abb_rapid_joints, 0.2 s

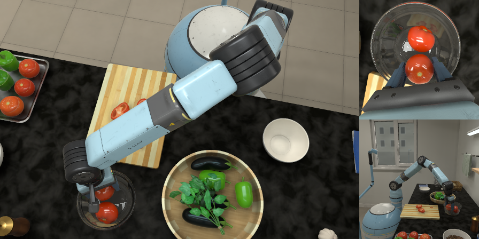R joints 56 47 -39 83 -137 -60 -96, 333 -749 67, 16 -6 -98, -19 -98 3, 66. Camera 561 -634 1010, -29 20 -93, 55 84 1
MoveAbsJ [55.6,46.7,-39.4,83.4,-136.6,-60.3,-96.4], vmax, fine, tool0;
g_MoveTo 65.5;

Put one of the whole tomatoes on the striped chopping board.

MoveAbsJ [55.0,44.3,-41.2,83.0,-137.0,-62.2,-93.2], vmax, fine, tool0;
g_MoveTo 64.0;
